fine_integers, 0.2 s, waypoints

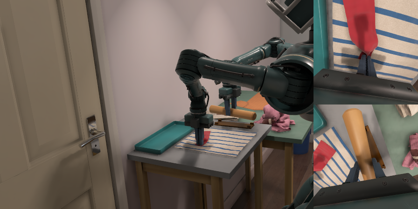R 411 -173 77, -1 0 -100, -23 -97 1, 37. L 451 74 16, 1 1 -100, -100 -1 -1, 3. Base. Camera -193 1271 570, 56 -79 -27, -83 -55 -10
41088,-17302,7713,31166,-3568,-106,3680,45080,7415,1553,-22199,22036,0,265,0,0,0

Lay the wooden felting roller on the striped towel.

40825,-15587,7758,30795,-5996,-114,2766,45100,7510,1403,-22239,22073,113,3290,-7,9,0
